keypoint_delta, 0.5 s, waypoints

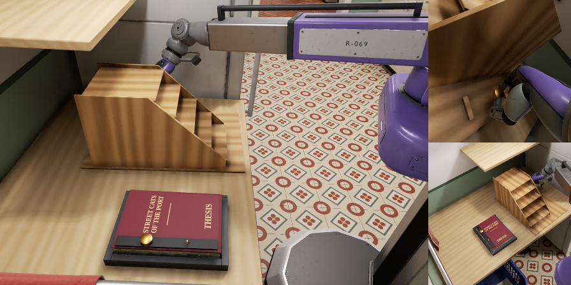R -155 515 856, 0 100 0, -81 0 -59, 4, tips 18 30 104, 18 65 105, 7 33 78, -8 30 70, -18 31 62. Base. Camera 576, 3 62 79, 100 -4 0

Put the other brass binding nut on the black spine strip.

R529375497497500496504500502t499503499i501496499m500500497r500500498l501500500
